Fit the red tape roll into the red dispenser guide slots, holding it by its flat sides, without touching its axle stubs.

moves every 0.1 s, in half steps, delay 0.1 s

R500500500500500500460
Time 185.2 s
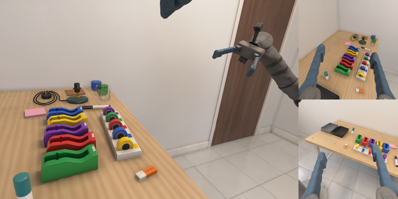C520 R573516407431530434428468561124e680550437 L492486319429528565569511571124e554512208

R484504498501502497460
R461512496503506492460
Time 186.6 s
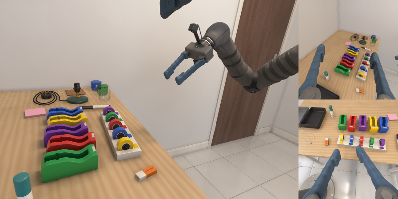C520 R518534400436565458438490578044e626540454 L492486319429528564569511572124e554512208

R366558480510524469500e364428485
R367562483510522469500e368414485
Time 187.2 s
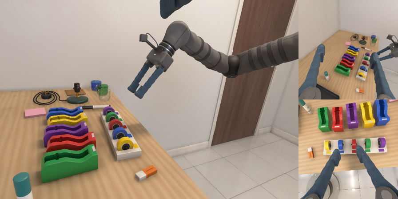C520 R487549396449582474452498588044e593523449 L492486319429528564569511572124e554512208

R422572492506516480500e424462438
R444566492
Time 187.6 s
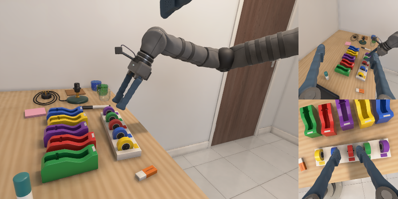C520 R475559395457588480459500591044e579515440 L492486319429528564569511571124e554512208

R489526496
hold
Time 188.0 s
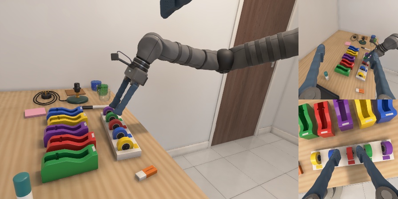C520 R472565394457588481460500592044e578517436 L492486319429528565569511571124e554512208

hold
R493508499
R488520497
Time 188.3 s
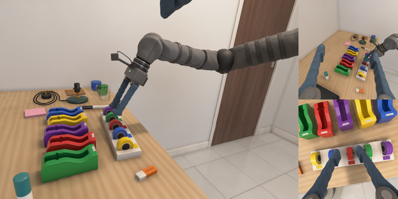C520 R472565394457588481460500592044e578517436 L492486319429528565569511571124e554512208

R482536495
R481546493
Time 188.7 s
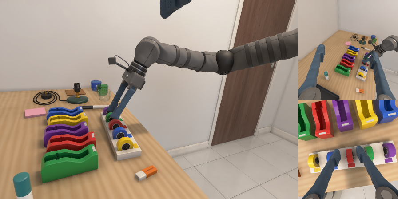C520 R470569393457588481460500591044e577518434 L492486319429528565569511571124e554512208

R496532500e498502496
R497524499
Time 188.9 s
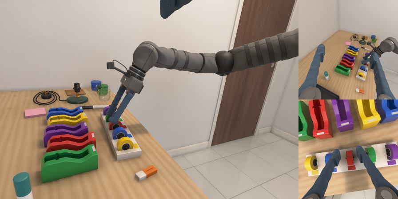C520 R469573393457588481460500592044e576518432 L492486319429528565569511571124e554512208

R500514500
hold
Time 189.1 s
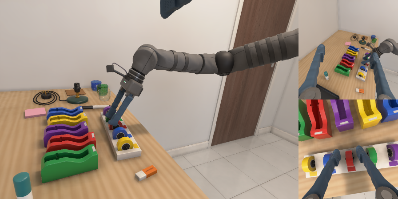C520 R469575393457588481460500592044e576519432 L492486319429528565569511571124e554512208

hold
hold
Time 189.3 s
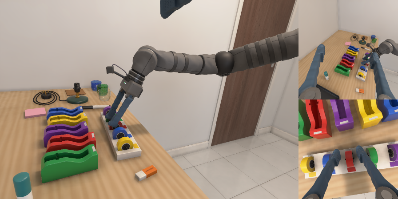C520 R469576393457588481460500592044e576519432 L492486319429528565569511571124e554512208

R500500500500500500465
hold
hold
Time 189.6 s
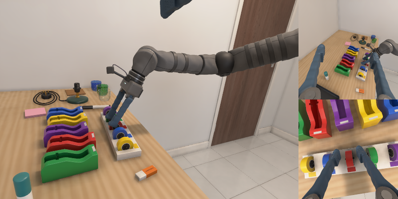C520 R469576393457588481460500592044e576519432 L492486319429528565569511571124e554512208

hold
hold
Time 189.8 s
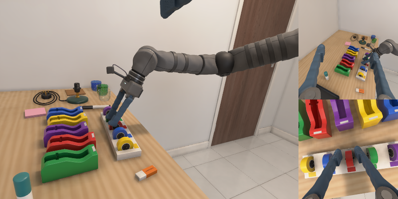C520 R469576393457588481460500592023e576519432 L492486319429528565569511571124e554512208

hold
R500498500
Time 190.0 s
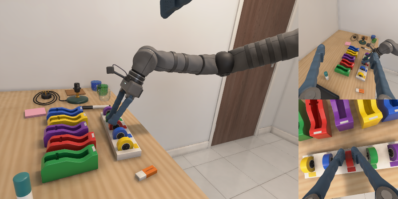C520 R469576393457588481460500592017e576519432 L492486319429528565569511571124e554512208

R500488500
R500474500
R500454500
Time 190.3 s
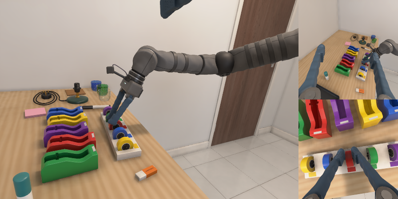C520 R469576393457588481460500592017e576519432 L492486319429528565569511571124e554512208

R496438495
R486424478497500508500
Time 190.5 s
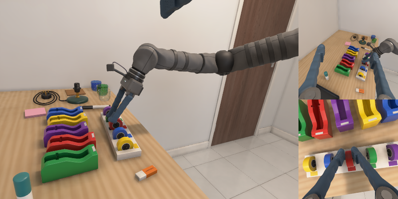C520 R469573393457588481460500592017e576518433 L492486319429528565569511571124e554512208

R472422453494498516500
R455436426489498525500
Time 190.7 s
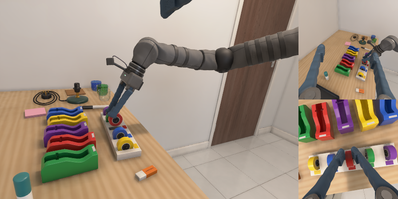C520 R468567392456588481460500592017e575515434 L492486319429528565569511571124e554512208

R444456405486498528500
R435478391485500531500
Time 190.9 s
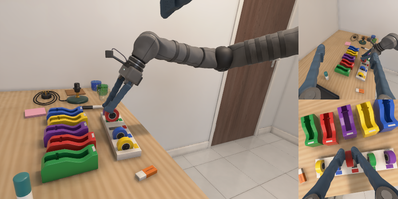C520 R465561387451585479459500591017e574514433 L492486319429528565569511571124e554512208

R432490388485500531500
R432500399487500530500
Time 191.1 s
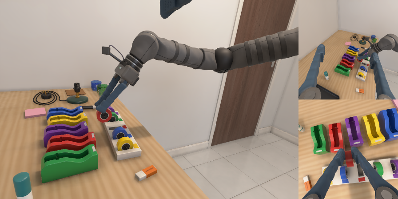C520 R462559381447581476459500591017e572516428 L492486319429528565569511571124e554512208

R437506414488500527500
R444510435492500521500
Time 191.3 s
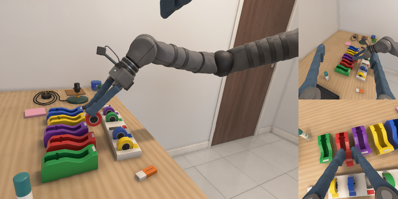C520 R456558372440576473459500591017e571519422 L492486319429528564569511571124e554512208

R455512454
R467512471
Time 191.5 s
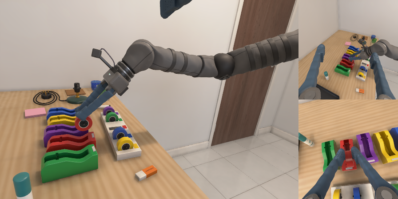C520 R451559365435570470459500591017e569521416 L492486319429528564569511571124e554512208

R477510484499500503500
R487506491
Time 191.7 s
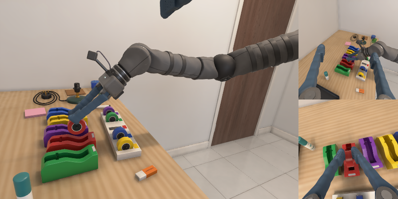C520 R448560362433568469459500591017e568521412 L492486319429528564569511571124e554512208

hold
hold
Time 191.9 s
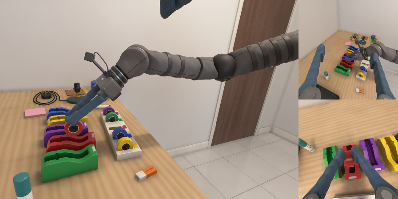C520 R446561360433567469459500591017e567520410 L492486319429528565569511571124e554512208

hold
hold
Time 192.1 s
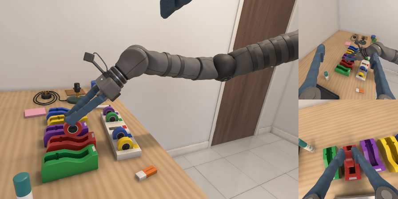C520 R445561360433567469459500591017e567520410 L492486319429528565569511571124e554512208

R487504495
R474506490500502500500
R459512483
